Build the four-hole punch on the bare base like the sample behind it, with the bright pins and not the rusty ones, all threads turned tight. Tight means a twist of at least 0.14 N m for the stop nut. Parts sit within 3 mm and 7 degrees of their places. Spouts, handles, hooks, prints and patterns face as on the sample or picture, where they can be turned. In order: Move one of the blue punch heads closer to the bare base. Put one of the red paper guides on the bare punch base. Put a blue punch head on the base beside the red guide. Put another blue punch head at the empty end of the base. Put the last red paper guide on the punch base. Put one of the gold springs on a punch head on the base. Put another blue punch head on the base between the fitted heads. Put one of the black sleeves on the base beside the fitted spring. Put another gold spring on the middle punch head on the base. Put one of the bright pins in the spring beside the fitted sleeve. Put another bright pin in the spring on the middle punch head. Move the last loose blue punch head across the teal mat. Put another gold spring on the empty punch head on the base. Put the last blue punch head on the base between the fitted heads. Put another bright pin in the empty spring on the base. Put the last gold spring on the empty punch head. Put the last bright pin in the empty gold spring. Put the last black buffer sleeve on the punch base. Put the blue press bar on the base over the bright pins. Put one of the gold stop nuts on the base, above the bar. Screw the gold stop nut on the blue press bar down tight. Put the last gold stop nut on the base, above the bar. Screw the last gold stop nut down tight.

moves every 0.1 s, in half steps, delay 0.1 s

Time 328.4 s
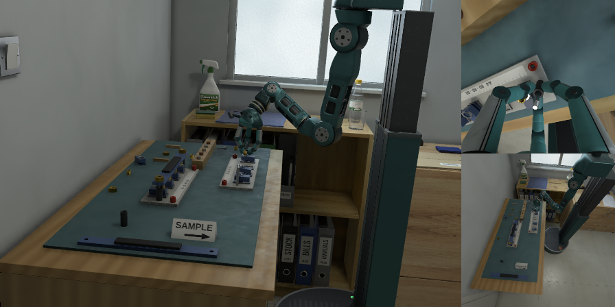C515 R517622706488599492588514546014t500486653i514508652m487508652e588596685

Ri495498498m504499499
Rt500502499i497499499m503499499
R500500500t500501500i499500500m501500500
R500498500t500499500i501500500m499500500
Rt500499500i501501500m499501500
R498498499t500498500i502501500m498501500
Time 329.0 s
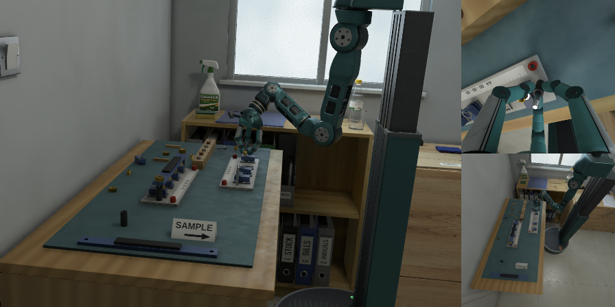C515 R518621706488599492588514546016t500485653i515508653m486508652e588596685

R498494499t500497500i502501500m498501500
R500488500t500494500i504502500m496502500
R500472500
R500458500
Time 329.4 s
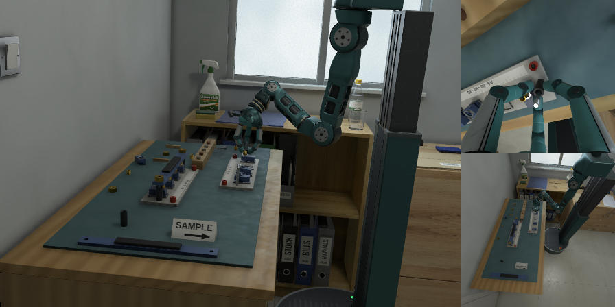C515 R517619706488599492588514546023t500480653i517510653m483510652e587596686

R499446504
R498444512500498500500
R492454531501498498500
R488472551504498495500
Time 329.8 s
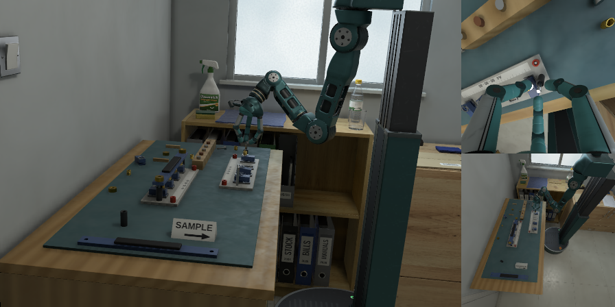C515 R517610707488599492587514546027t500478653i519511653m481511652e582595689

R484496570504496493500
R482512584504494493500
R480524590506492494500
R482532591507490492500
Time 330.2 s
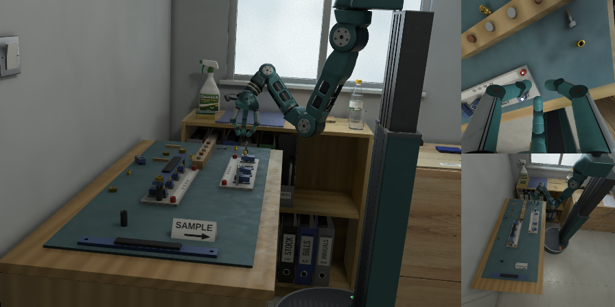C515 R514608724493600495586509550027t500478653i519511653m481511652e572590701

R483538587506490494500
R485540581506492494500
R487540569506492495500
R490536553505492497500
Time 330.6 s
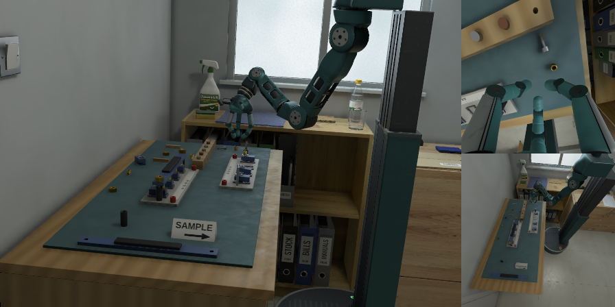C515 R510616742499600498583502556027t500478653i519511653m481511652e567585710

R494526532
R498514514503498499500
R501504504
hold
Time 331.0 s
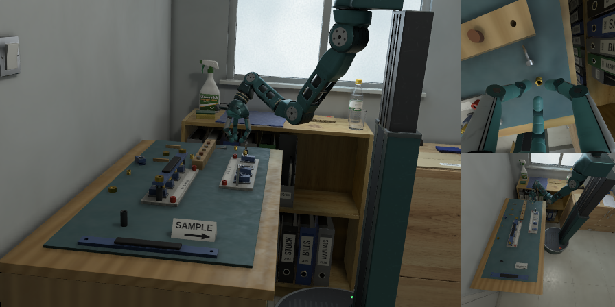C515 R509621748500600500581500559027t500478653i519511653m481511652e566584712

hold
R500512500
R501522503
R501530503
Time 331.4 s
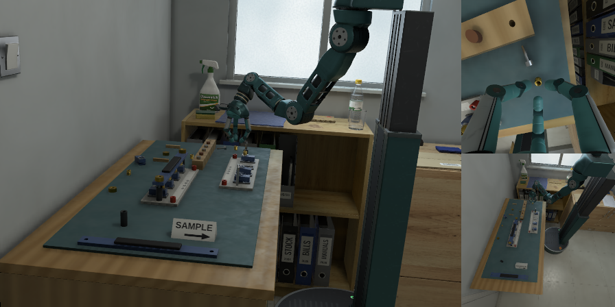C515 R509622748500600500581500559027t500478653i519511653m481511652e566584712

R499532502
R500526500
R501516498
R500506500
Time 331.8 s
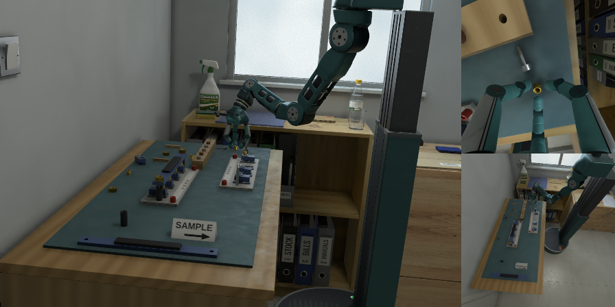C515 R510629749500600500581500559027t500478653i519511653m481511652e568585711

hold
hold
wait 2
R501500498
R501500496
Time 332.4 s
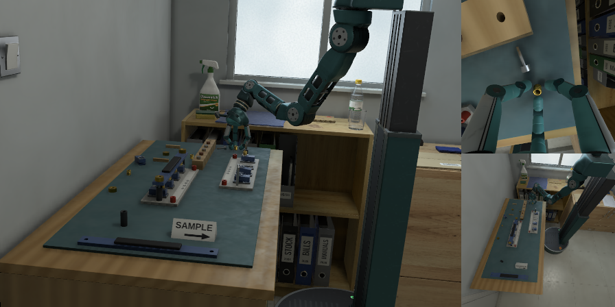C515 R510629749500600500581500558027t500478653i519511653m481511652e568585711

hold
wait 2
Rt500506500i495497500m504498500
hold
Rt500506500i495497500m504498500
